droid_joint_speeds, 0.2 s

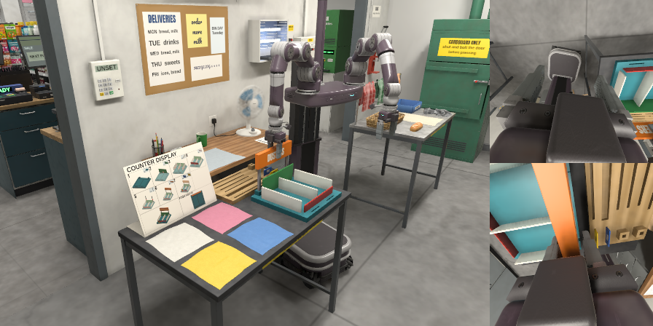R joints 71 46 28 104 -4 1 7, 164 -493 199, 0 -1 -100, -96 -27 0, 40. L joints -28 44 23 79 0 34 28, 458 -25 294, 0 0 -100, 0 -100 0, 94. Torso joints 952. Base. Camera 1468 -1557 832, -77 52 -37, 56 83 -1

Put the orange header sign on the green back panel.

[0.00, -0.03, -0.02, 0.03, 0.01, 0.01, -0.01, 0.57, 0.00, 0.00, 0.00, 0.00, 0.00, 0.00, 0.00, 0.00, 0.001, 0.000, 0.000, 0.00]
